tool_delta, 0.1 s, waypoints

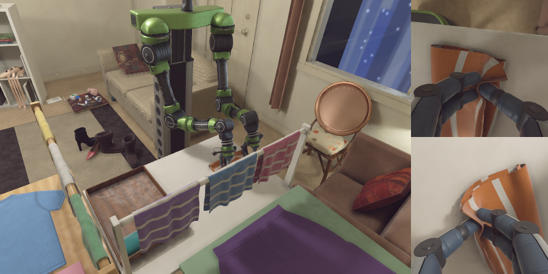R 150 951 1029, -2 100 8, -34 -8 94, 0, tips 0 -8 146, 12 5 147, -12 5 147. L 283 953 1131, -11 98 14, 59 18 -78, 0, tips 0 7 142, 12 -7 145, -12 -7 145. Base. Camera 1004, 3 59 80, 100 -5 0

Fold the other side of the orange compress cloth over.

R501504486500500500501t500515493i500488495m500488494 L501493485495500500500t500491495i500507496m500508496 B500500500
